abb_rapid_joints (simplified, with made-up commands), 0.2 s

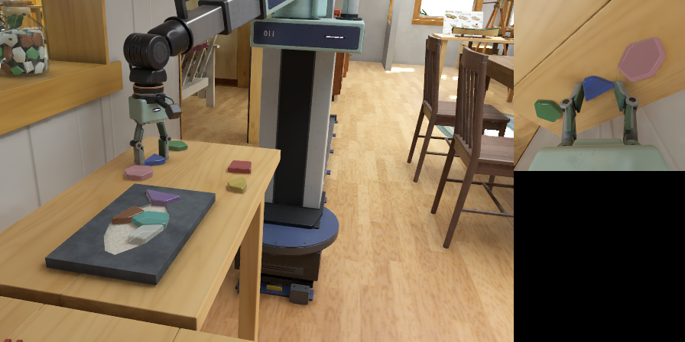R joints 19 75 142 120 0 -75 -77, 713 -223 18, 0 0 -100, 85 -53 0, 51. Torso joints 639. Camera 1594 184 357, -92 -17 -36, -20 98 4
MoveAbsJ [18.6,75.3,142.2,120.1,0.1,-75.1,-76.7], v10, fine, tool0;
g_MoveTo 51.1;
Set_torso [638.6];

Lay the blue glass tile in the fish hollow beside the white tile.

MoveAbsJ [18.6,75.8,141.4,119.4,0.1,-75.6,-76.7], v20, fine, tool0;
g_MoveTo 39.3;
